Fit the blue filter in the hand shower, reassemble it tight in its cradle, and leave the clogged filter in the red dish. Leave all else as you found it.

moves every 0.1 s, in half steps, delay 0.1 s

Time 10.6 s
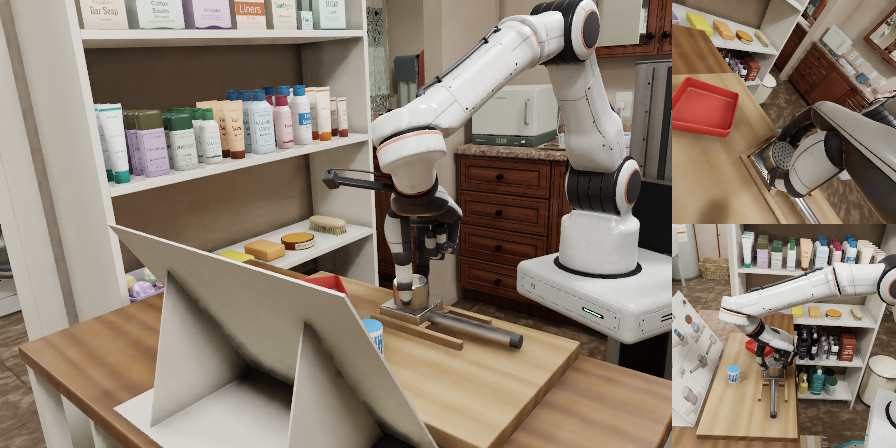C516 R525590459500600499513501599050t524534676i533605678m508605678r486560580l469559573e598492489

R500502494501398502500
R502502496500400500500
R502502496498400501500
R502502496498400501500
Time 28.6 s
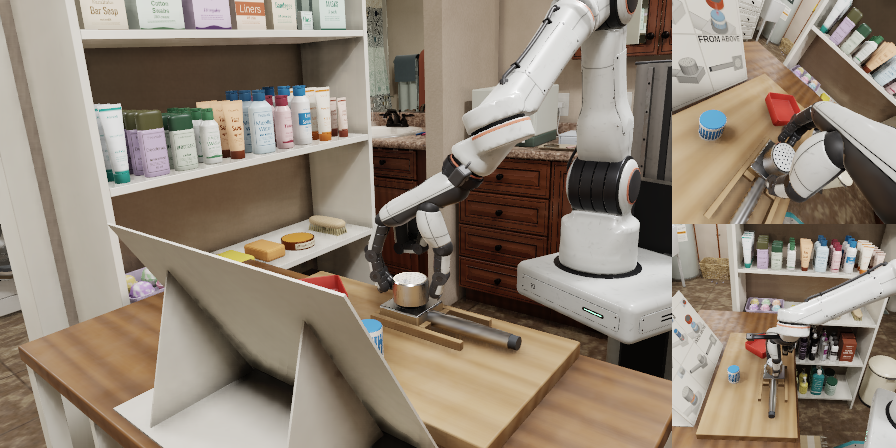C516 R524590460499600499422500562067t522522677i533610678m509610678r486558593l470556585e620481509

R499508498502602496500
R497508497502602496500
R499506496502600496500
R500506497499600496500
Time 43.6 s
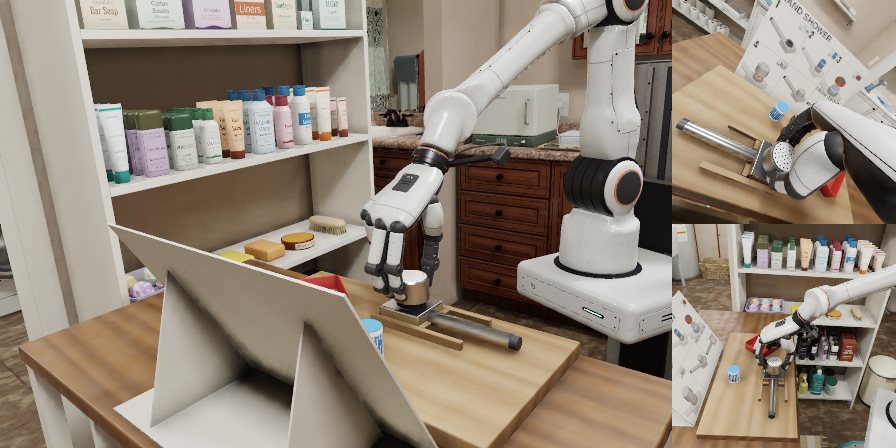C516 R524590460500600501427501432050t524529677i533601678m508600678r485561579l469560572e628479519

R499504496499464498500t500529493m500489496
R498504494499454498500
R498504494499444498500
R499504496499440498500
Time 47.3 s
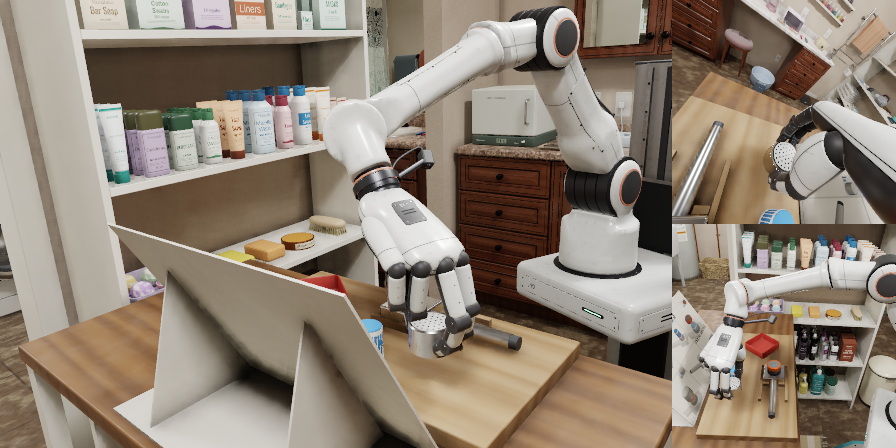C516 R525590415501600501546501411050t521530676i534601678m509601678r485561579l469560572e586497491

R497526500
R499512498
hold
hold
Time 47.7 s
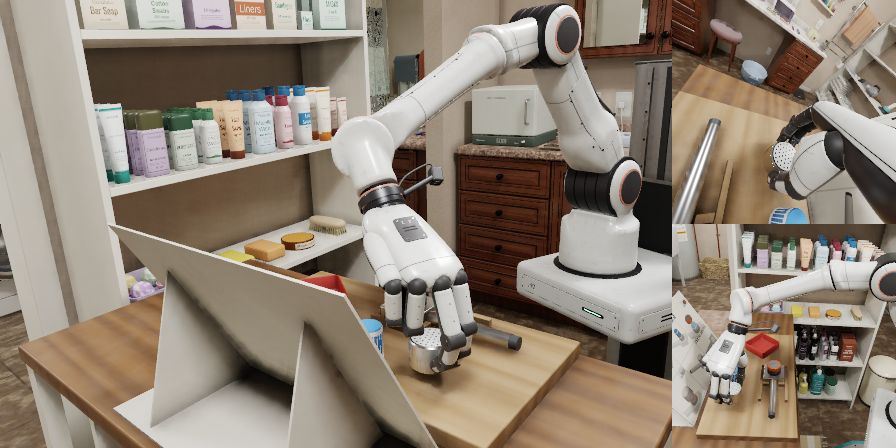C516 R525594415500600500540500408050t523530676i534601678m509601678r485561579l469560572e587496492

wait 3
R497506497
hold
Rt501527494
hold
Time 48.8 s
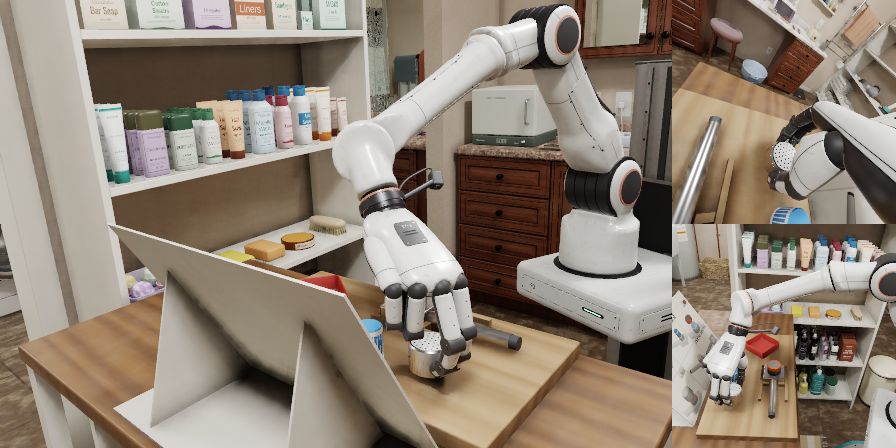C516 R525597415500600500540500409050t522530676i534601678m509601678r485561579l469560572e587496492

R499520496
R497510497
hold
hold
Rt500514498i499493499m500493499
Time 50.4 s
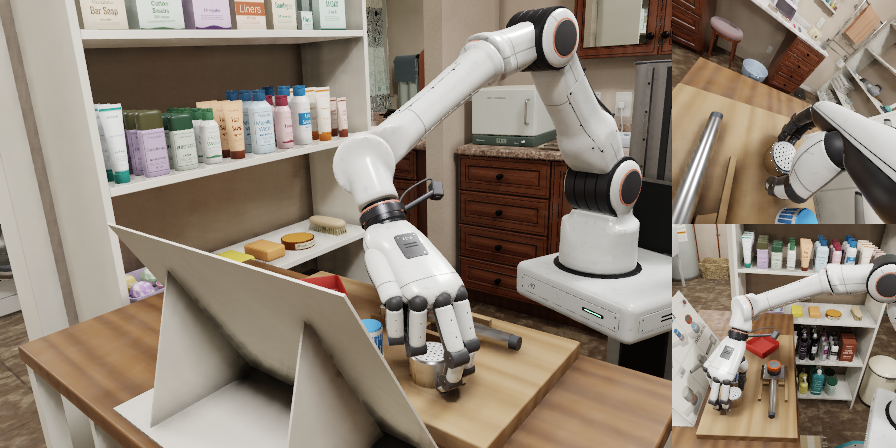C516 R525600415500600500540500409070t522521677i534611678m509612678r486557590l469556580e586497491

R499476498t500503500r500500503
R497466497t500505499i500498500m500497499
R499458496500502500500t500499500i500499500m500499500
R499438496500506500500
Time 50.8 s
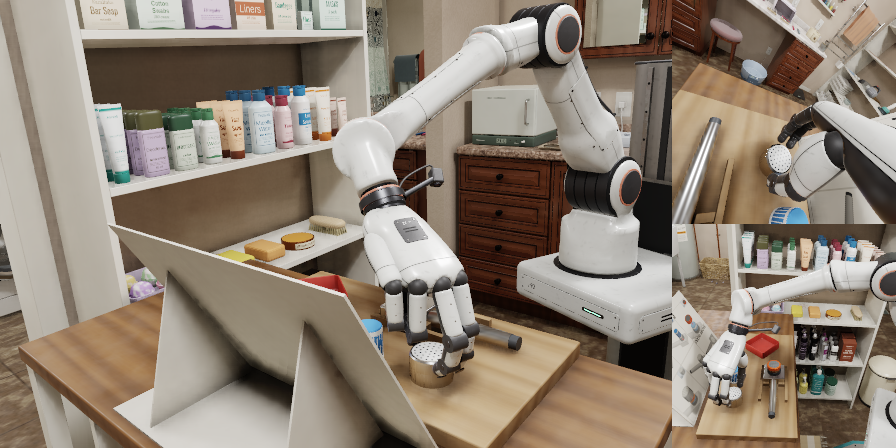C516 R525593415500600500540500408061t522526676i534609678m509608678r486557594l470555584e587496492

R498422504502512499500m500501500
R496438535502514499500
R495466568500514500500
R494490587502512499500
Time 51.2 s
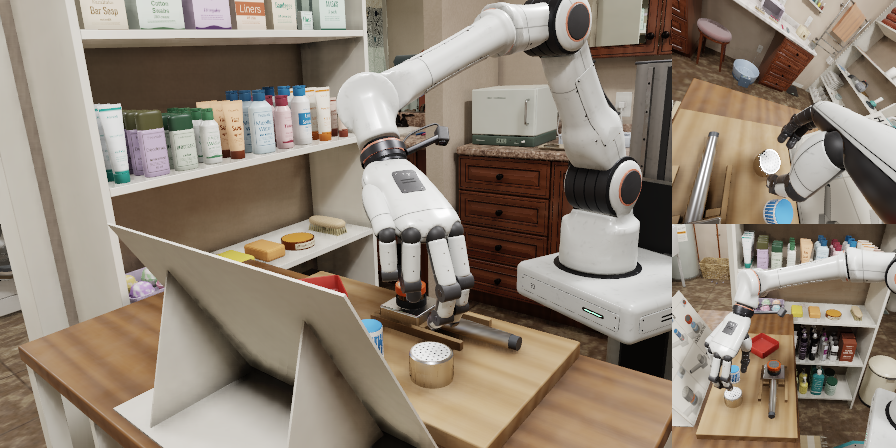C516 R525579421500600500532500405063t522524677i534608678m509609678r486557594l470555584e593491497

R495500595502512499500
R496504593502514499500
R495504592502514499500
R493506589504512499500
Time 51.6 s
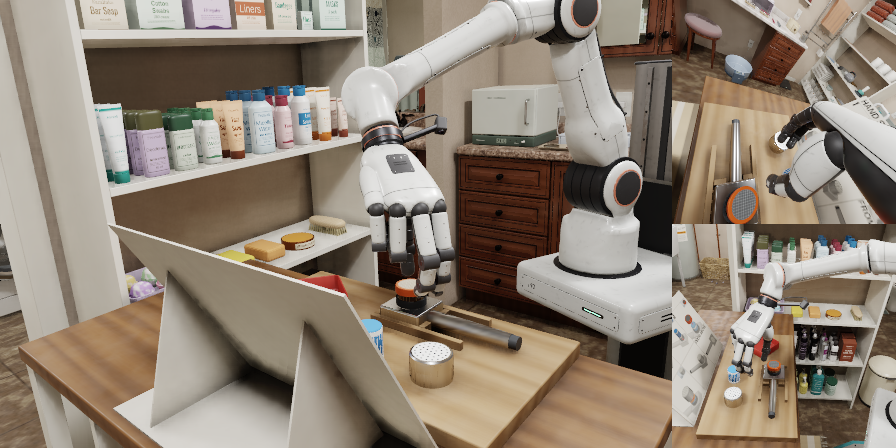C516 R524577442500600498522499402063t522524677i534608678m509609678r486557594l470555584e601485507

R493506583504512499500
R497506566504514499500
R498506547503512500500
R497506524503506500500
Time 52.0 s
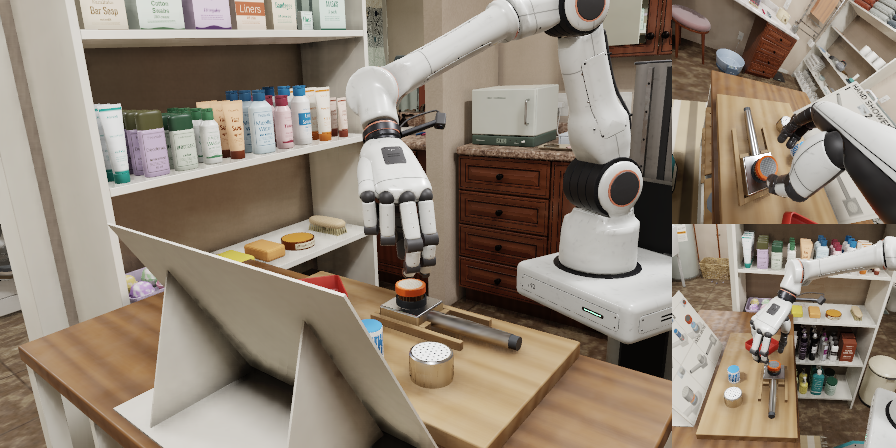C516 R524577460499600499511499401063t522524677i534608678m509609678r486557594l470555584e609482514

hold
hold
R499504496502500499500
R499506496t500503500i500498500m500498500
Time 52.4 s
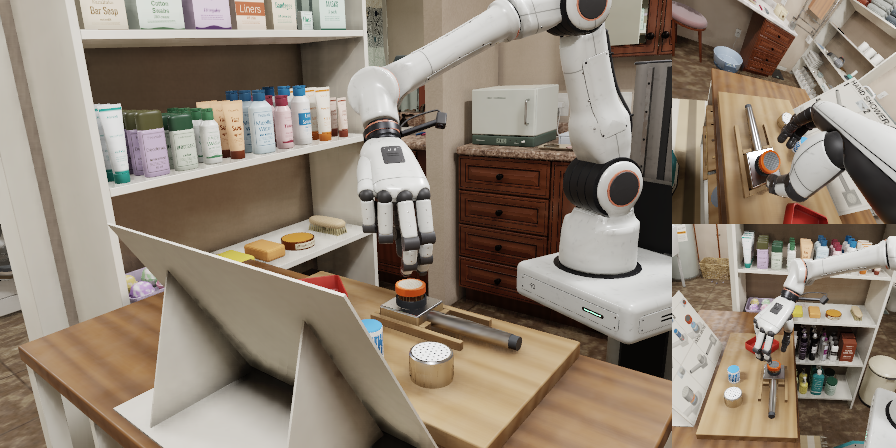C516 R524578461500600500510500400063t522524677i534608678m509609678r486557594l470555584e609482515

R499528493t500504500m500499500r500500499
R499548487t500502500m500498500r500499500
R499554490t500503500i500499500r500500499
R500544494t499500500r500500501
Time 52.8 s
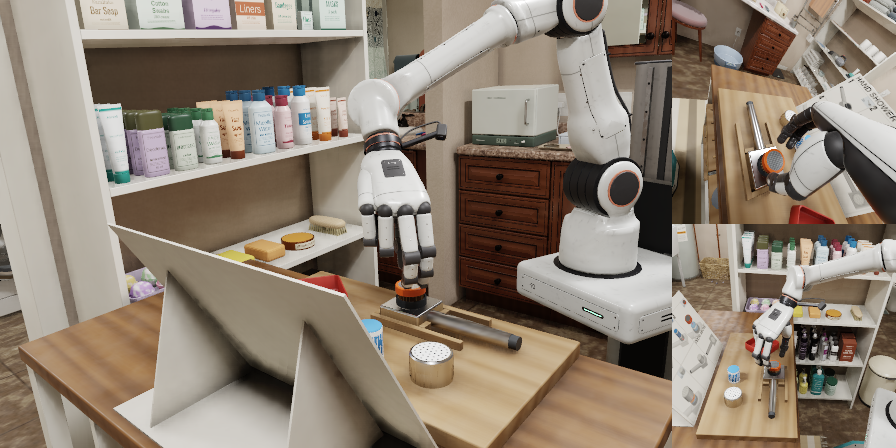C516 R524586459500600500510500400059t522527677i534607678m509607678r486557593l470555584e606483513

R499526498
Rt500499500
hold
Rt500503500i500497500m500498500
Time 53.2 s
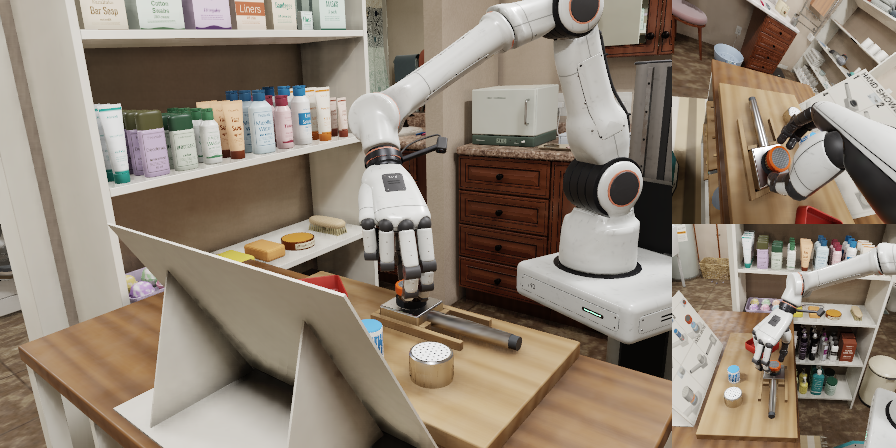C516 R524588460500600500510500400058t521527677i534606678m509606678r486557594l470555585e605483513

Rt500505500i500495500m500496500
Rt500505500i500495500m500496500
Rt500505500i500495500m500496500
Rt500504500i500495500m500496500
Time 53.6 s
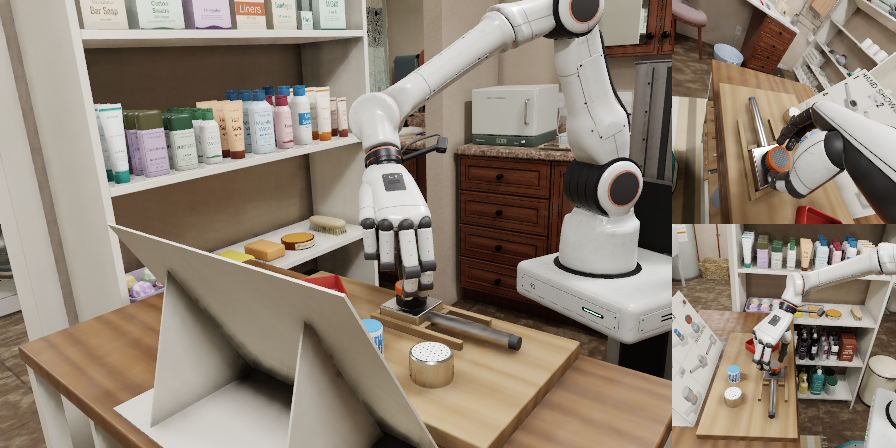C516 R524588460500600500510500400049t521531677i534601678m509603678r486557594l470555585e605483513

Rt500504500i500495500m500496500
Rt500499500i499500500m500496500
Ri500501500m500496501
Rm500496500
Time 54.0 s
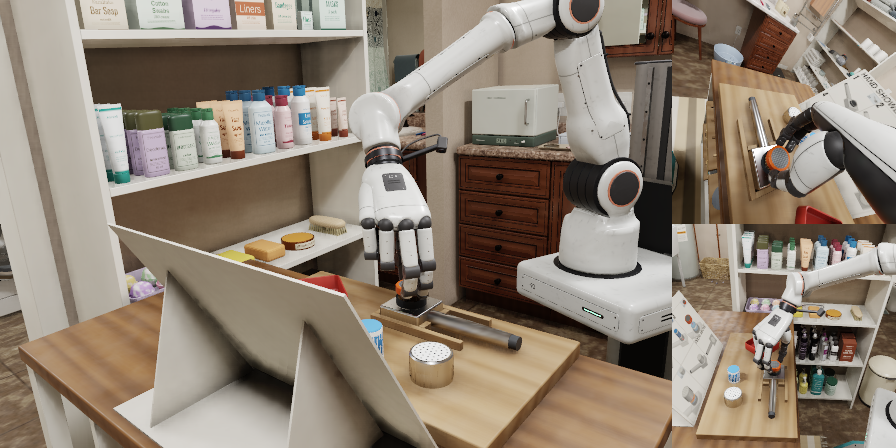C516 R524588460500600500510500400046t521532677i534599678m509598678r486557594l470555585e605483513

Rt500506499i500497500m500500499r500500499
Rt501511498i500495499m500500499r500500496l500501497
Rl501501496
Rt501507499m500497499r500500496
Rr500500496l501501496
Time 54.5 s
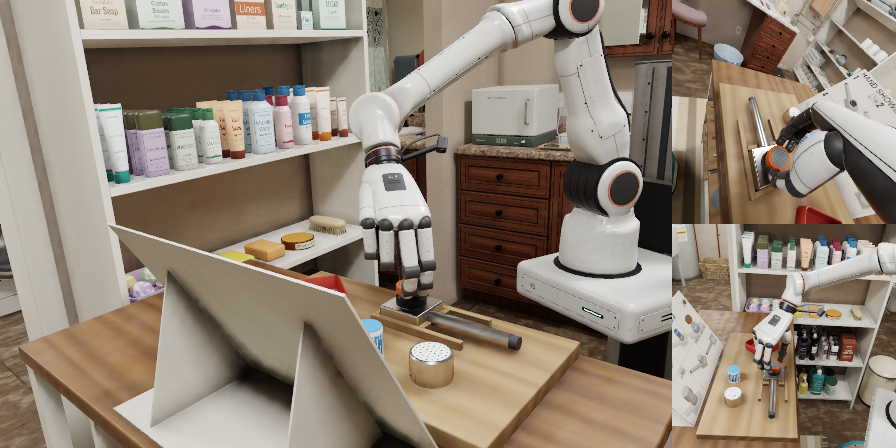C516 R524588460500600500510500400044t521534676i534599678m509598678r486557590l470556581e605483513

Rr500500496
Rr500501496l500501497
Ri499496499r500501496l500501497
R499502496
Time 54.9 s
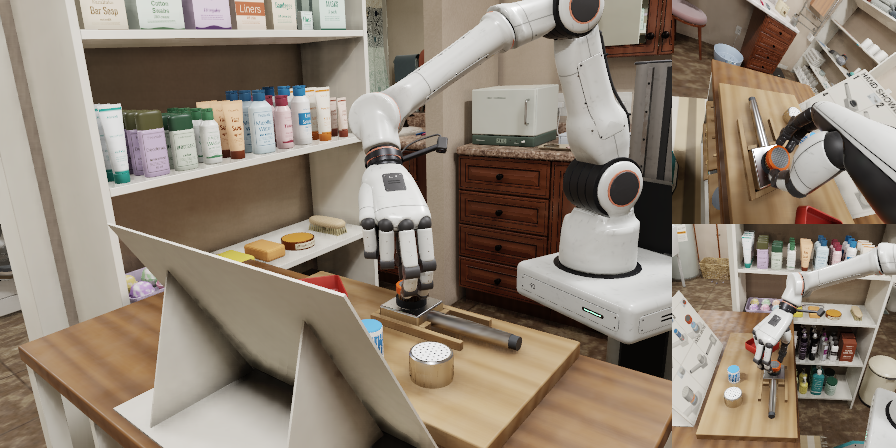C516 R524588460500600500510500400044t521534677i534599678m509598677r486558586l470557577e605483513

R499496496r500501497l500501497
R497490497
R499486498m500498500r500502498
R496486495
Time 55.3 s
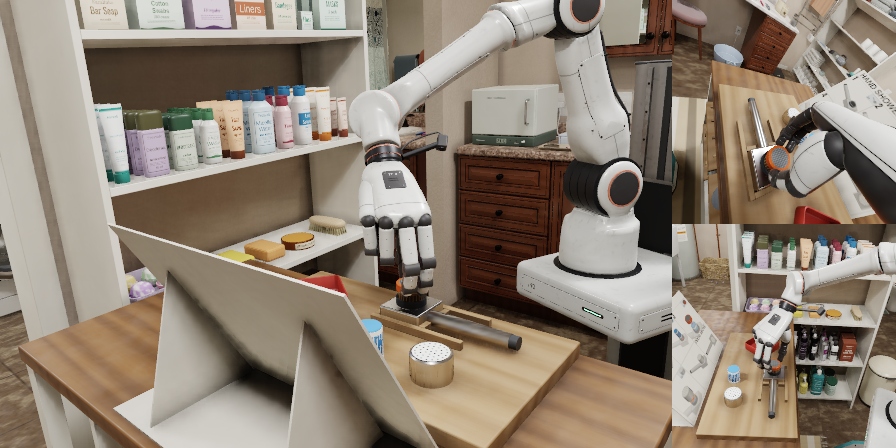C516 R524587459500600500510500400044t521533677i534598678m509597677r486558583l469558574e606483513

R484482490500502500500
R466480485502504499500
R441486475502506499500
R423496466500506500500
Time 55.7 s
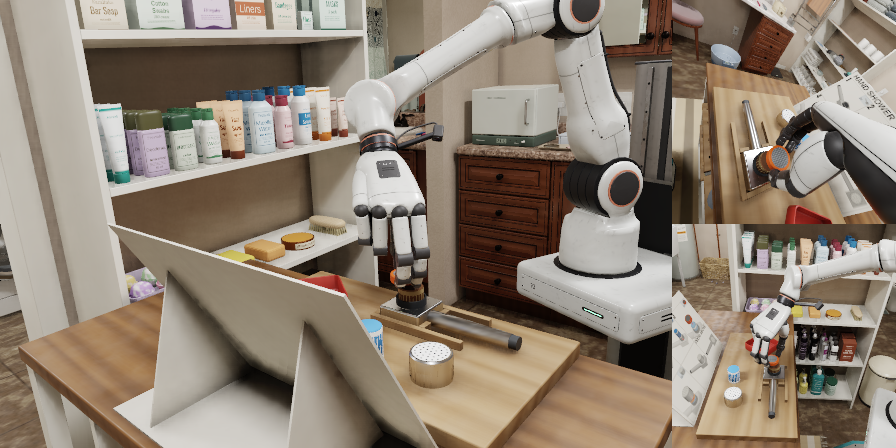C516 R520582458500600500508500400044t521533677i534599678m509598678r486560582l469558574e605483513

R415502463500506500500
R412502463
R412508463500504503500
R415518463500506503500
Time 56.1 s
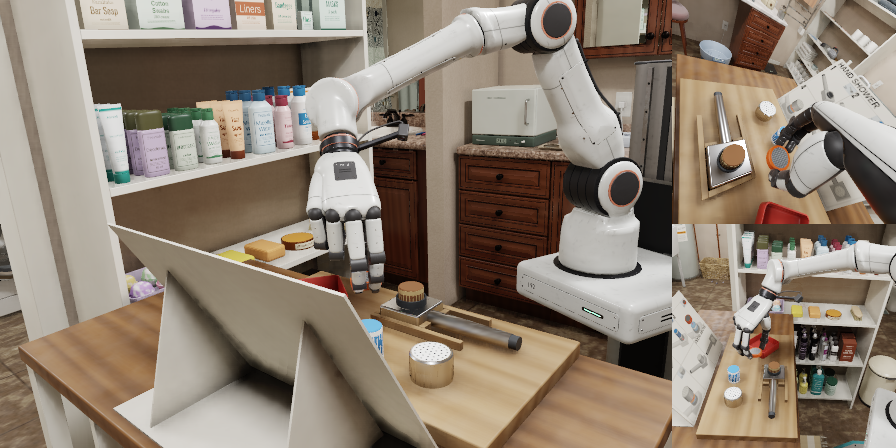C516 R503581452501600501504501400044t521533677i534599678m509598678r486560582l469558574e589490508

R441542472497506503500
R468566485497506503500
R488566495498506504500
R495552497500506503500
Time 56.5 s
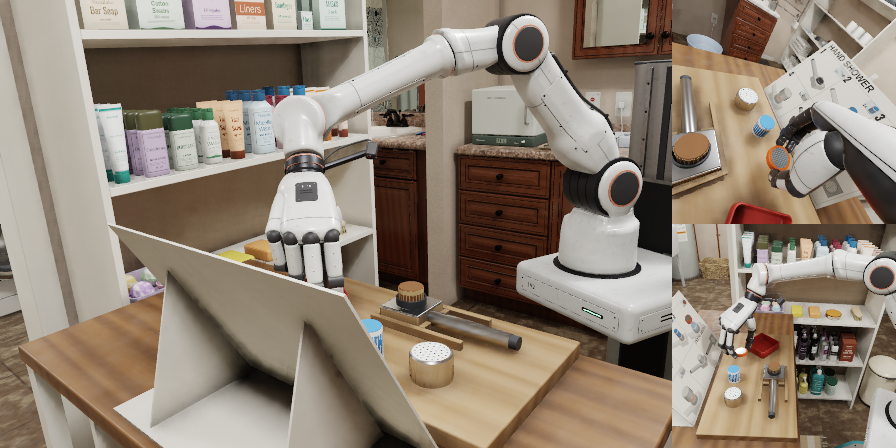C516 R490589446502600500500500400044t521534677i534599678m509598678r486560582l469558574e578499504

R500528497500504503500
R500512497
hold
hold
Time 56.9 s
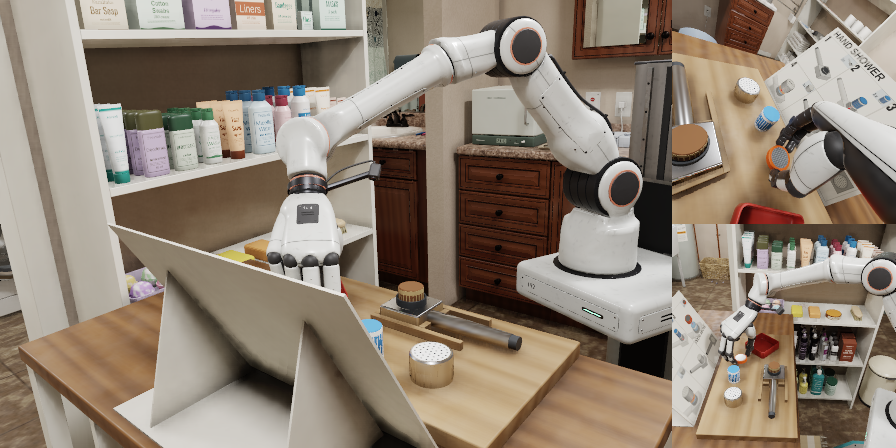C516 R489596446500600500497500400044t521534677i534599678m509598678r486560582l469558574e577499504

R499522496
R499536496
R499534496
R497520497
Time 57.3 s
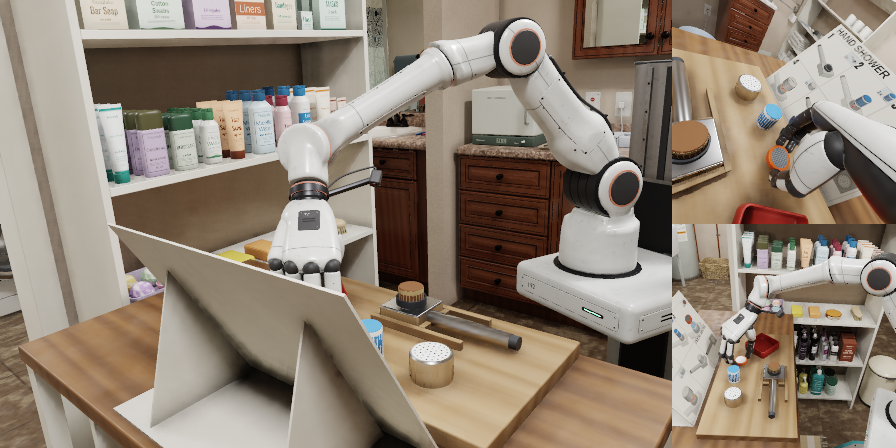C516 R489599446500600500497500400044t521534677i534599678m509598678r486560582l469558574e576500504

R497510497
hold
hold
R500506497t500505499i500497500
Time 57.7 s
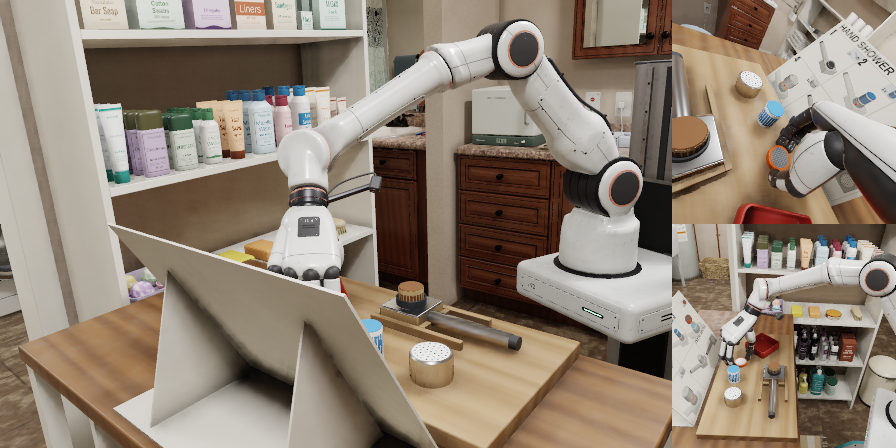C516 R489601446500600500497500400044t522533677i534599678m509597678r486560582l469558574e576500503

R500504497t500502500i500499500m500499500
Rt500499500i500501500m500501500
R499504498t500499500i500502500m500502500
Rt500498500i500502500m500502500
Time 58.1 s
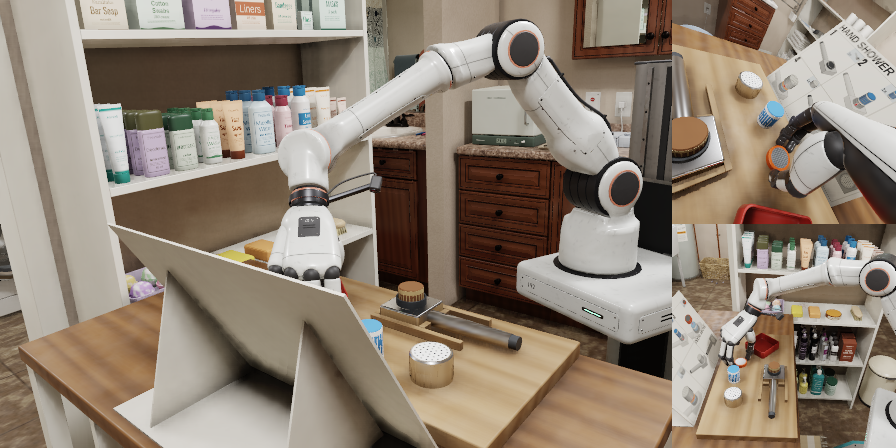C516 R489601446500600500497500400046t521532677i534600678m509599678r486560582l469558574e576500503

Rt500497500i500502500m500503500
Rt500493500i500506500m500506500r500499502l500499502
Rt500492500i500507500m500507500r500500505l500500504
Rt500493500r500499506l500499505
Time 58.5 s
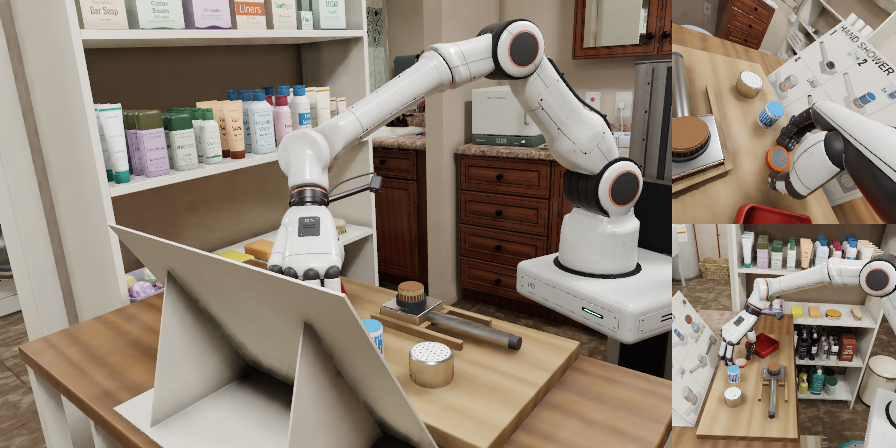C516 R489601446500600500497500400054t521529677i534604678m509603678r486559583l469558575e576500503

Ri499503500r499500505l500499505
R499500496t500502500i499500500m500499500r499500504l500499503
R499492496i499499500r500498506l501498505
R497476497t500506500i500498500r500498504
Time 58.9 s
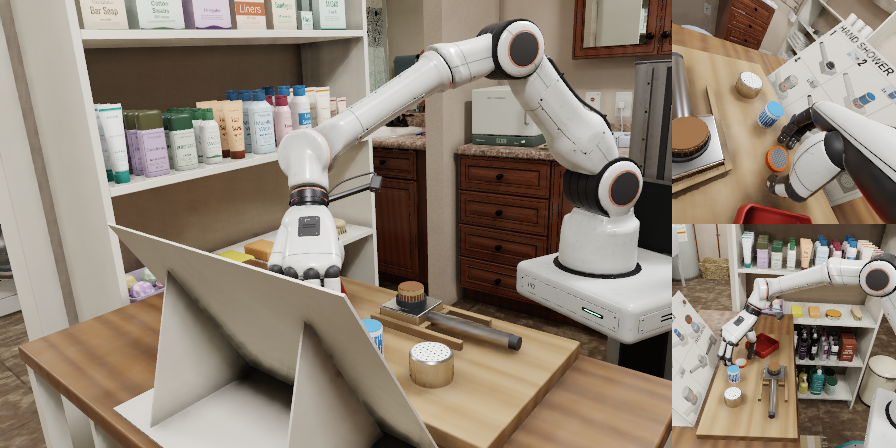C516 R489600446500600500497500400061t521525677i533607678m509606678r485559589l469557581e576500503

R499450498500498500500t500507499i500497499m500497499r500499498l501500499
R499428498500496500500t500501500i501499500m501500500r500500501l501500501
R504418499500494500500m500501500
R517422504502494499500
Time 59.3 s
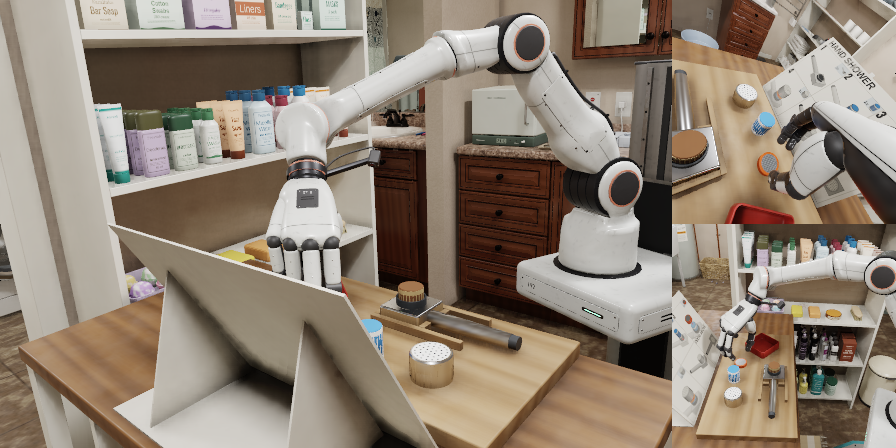C516 R490585446499600499500499400055t521529676i534605678m509605678r486557593l470555584e580497505

R546450516502494499500l500500501
R572478528t500499500
R584496533502496499500
R587502533502494499500
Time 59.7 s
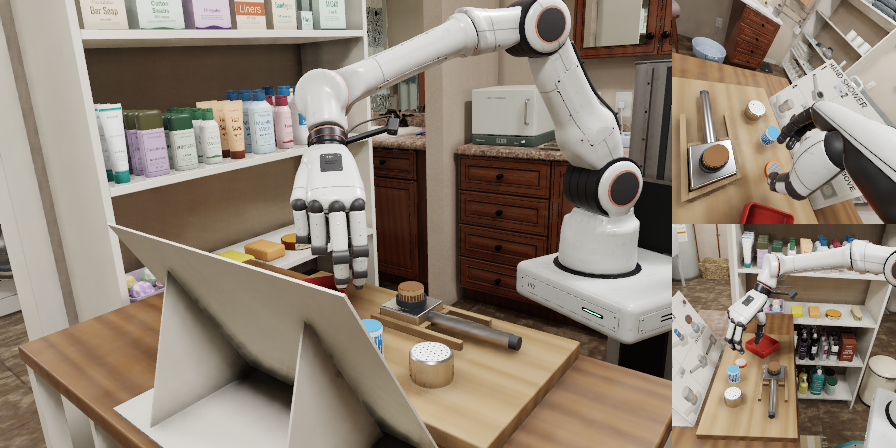C516 R501577451499600499503499400057t521528677i534606678m509606678r486557594l470555585e589491508

R583506531502494496500
R579506529502494496500
R564506524502494496500
R546504516503494497500
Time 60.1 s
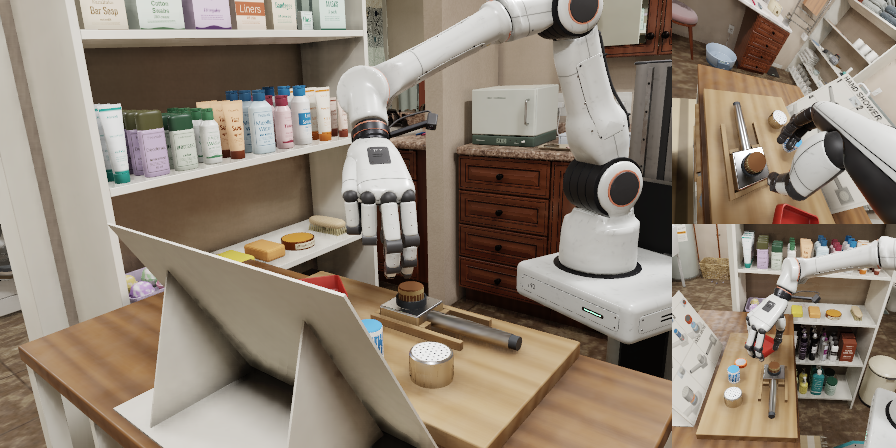C516 R519577458499600499507499400057t521528677i534606678m509606678r486557594l470555585e605483513

R522506507
R506506500
hold
hold
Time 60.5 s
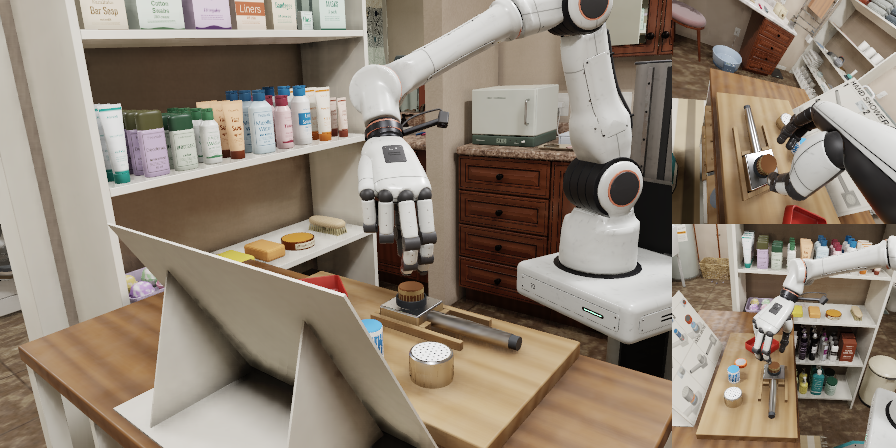C516 R524577460499600500509500400057t521528677i534606678m509606678r486557594l470555585e610482514

R500520497t500502500i500497500m500497500
R502538496t500504500i499498500m500499500
R500550497t500502500m500498500
R499548498t500503500i500498500m500499500
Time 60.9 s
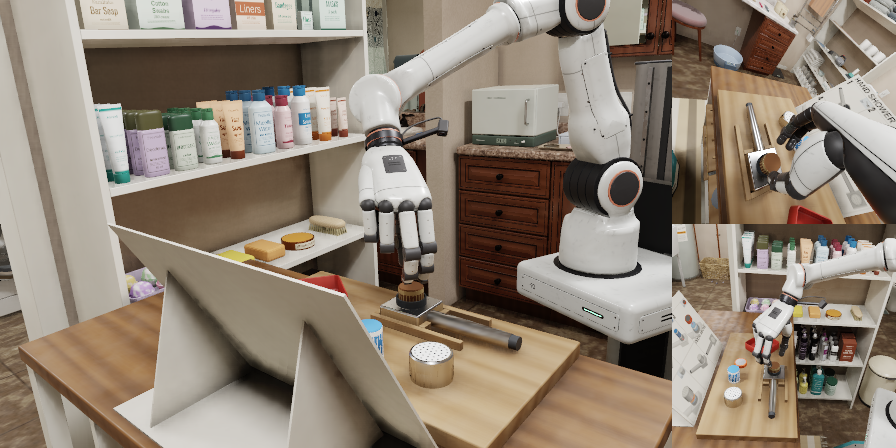C516 R524582460500600500510500400053t521530677i534603678m509604678r486557594l470555585e608482514

R497542497t500499500i500499500
R500530497
R500516497t500499500
hold
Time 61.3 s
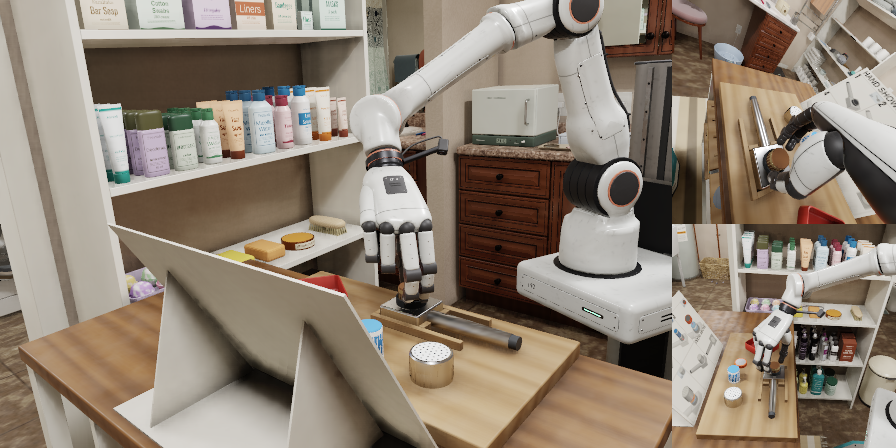C516 R524590460500600500510500400052t521530677i533602678m509603678r486557594l470555585e605483513

hold
Rt500503500i500497500m500497500
Rt500505500i500495500m500495500
Rt500505500
Rt500505500i500495500m500495500
Rt500504500i500495500m500495500
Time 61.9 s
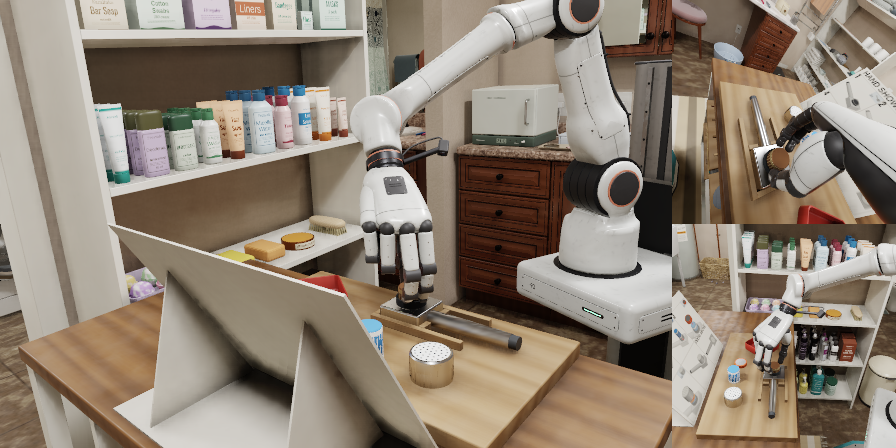C516 R524590460500600500509500400042t521535677i533598678m509598678r486557594l470555585e605483513

Rt500504500i500495500m500495500
Rt500499500i500495500m500495500
Ri500500499m500495500
Rt500505499i500498499m500499499
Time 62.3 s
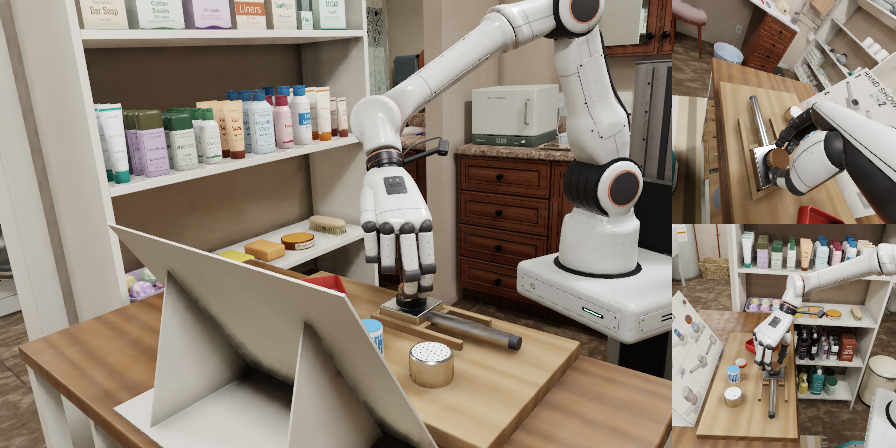C516 R524590460500600500509500400037t521535677i534593678m509592678r486557594l470555585e605483513

Rt501511498i500498499m500499499r500500496l501501497
Rt501512498i500496500l501501496
Rt501509498r500500496
Rt500507499i499495499m500497499r500500496l501501496
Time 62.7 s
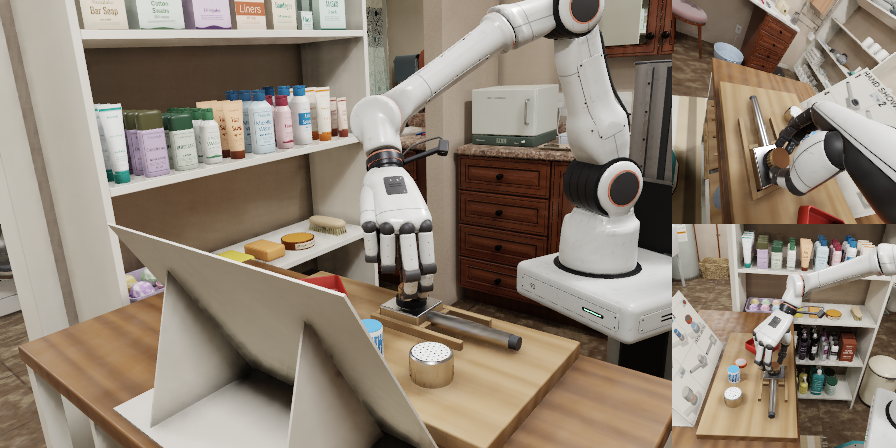C516 R524590460500600500510500400035t522538677i534594678m509594678r486557590l470556581e605483513

Rr500500496
Rt500508499r500501496l501501497
R497502497t501509498r500501496l500501497
R497488497m500497499r500501496l500501497
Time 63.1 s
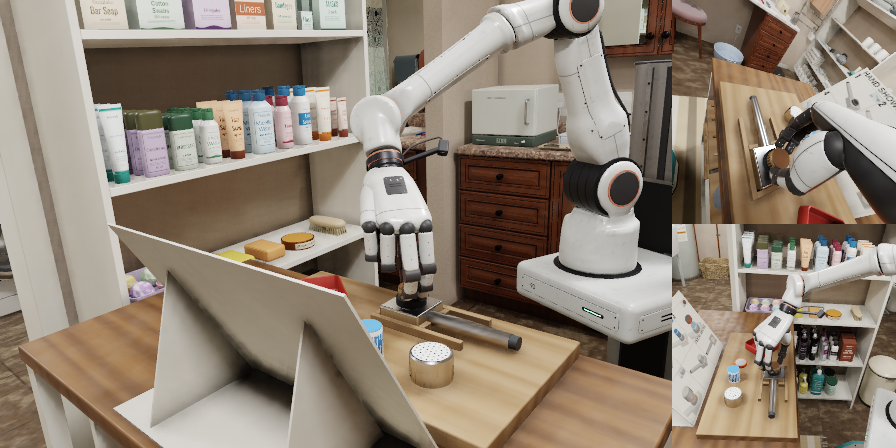C516 R524590460500600500510500400035t521537677i534593678m509593678r486558586l470557577e605483513

R499470496r500501496l500501497
R499452496t501509498i499495499m500496499r499501496l500501497
R494446500t501510498i499494499r499501497
R471454509m500495498r499502498l500501498
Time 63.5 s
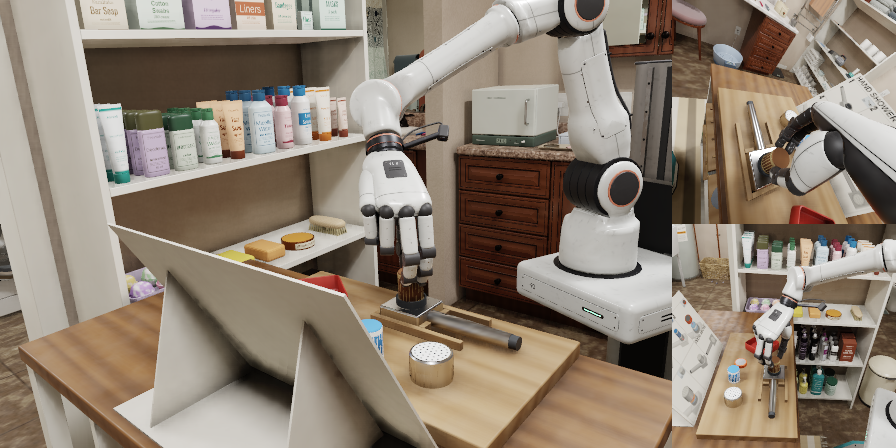C516 R524582460499600500510500400035t521538677i534594678m509594678r486559581l469559573e608482514

R445466519i499494498
R427486526500498497500t501511498r500502499
R422498529
R422504529
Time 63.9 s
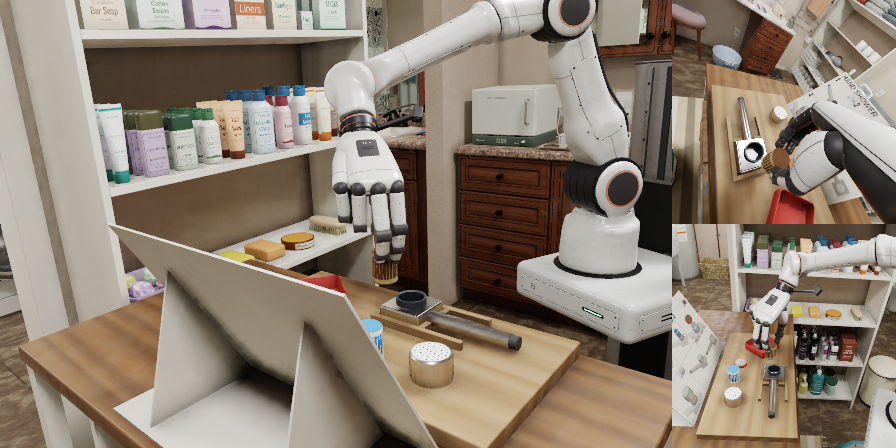C516 R512575465500600500510500401034t521538677i534593678m509593678r486561579l469560572e602484514

R424504529
R423504530
R422504529
R427508526
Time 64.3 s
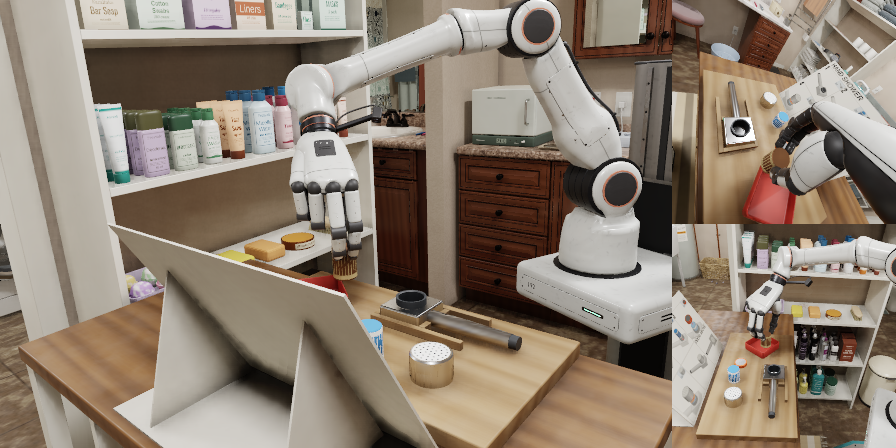C516 R493575473501600500510500401034t521538677i534593678m509593678r486561579l469560572e584493514

R436514524501498502500
R454522517
R471526507
R487518501
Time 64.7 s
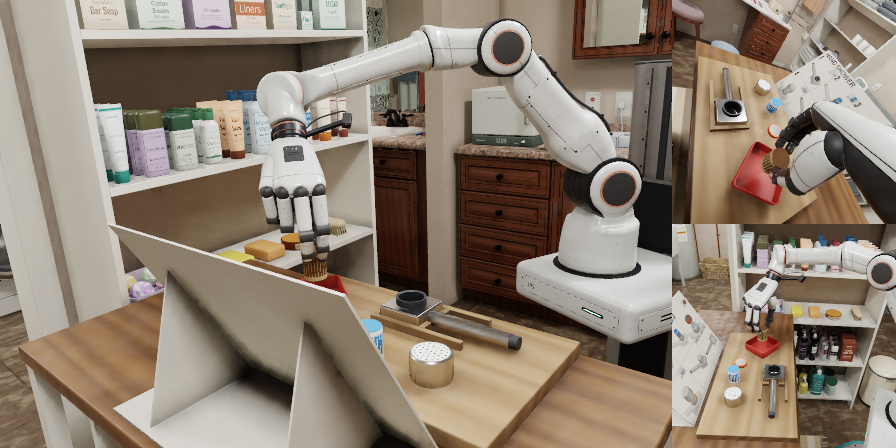C516 R483578478501600500511500401034t521538677i534593678m509593678r486561579l469560572e574500515

hold
R499502498
hold
R497508497
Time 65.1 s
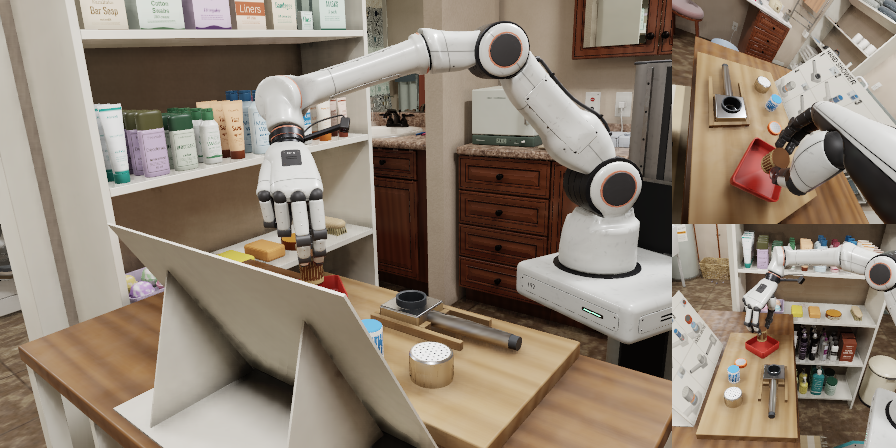C516 R482579478500600500511500401034t521538677i534593678m509593678r486561579l469560572e574500515

R499524496
R499544496
R497550497
R497542497
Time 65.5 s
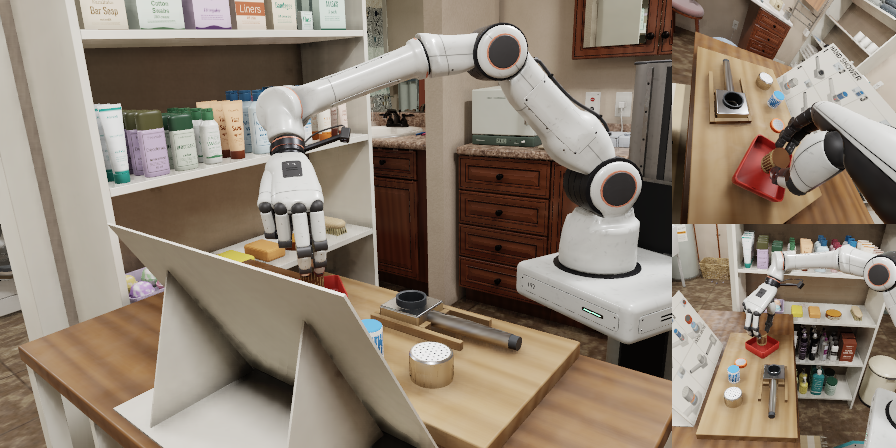C516 R482585478500600500511500401034t521538677i534593678m509593678r486561579l469560572e573501515

R499530498
R499518498
R499510498
hold
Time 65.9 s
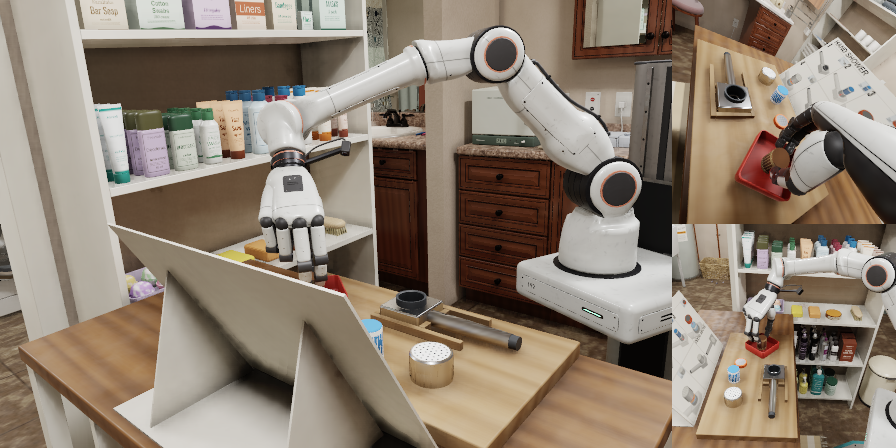C516 R482590478500600500511500401034t521538677i534593678m509593678r486561579l469560572e572502515

hold
R499504496t501505499i499497500m500498500
Rt500499500i500499500m500499500
Ri500501500m500501500
Rt500499500i500502500m500502500
R499504498t500499500i500503500m500503500
Rt500497500i500503500m500503500
Rt500492500i500508500m500508500r500500504l501498504
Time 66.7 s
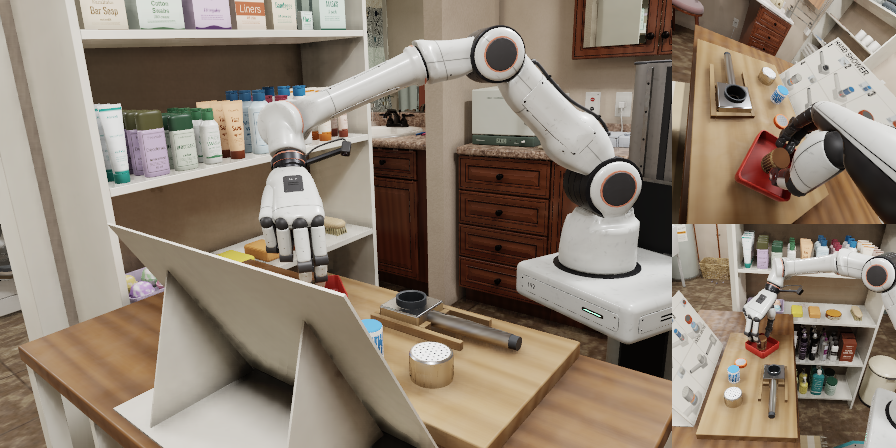C516 R482590478500600500511500401039t521536677i534596678m509596678r486561579l469560572e572502515

Rm500508500r500498505l500498504
Rt500495500i500506500r500497510l501497508
Rl500499505
Rr500500505l500500505
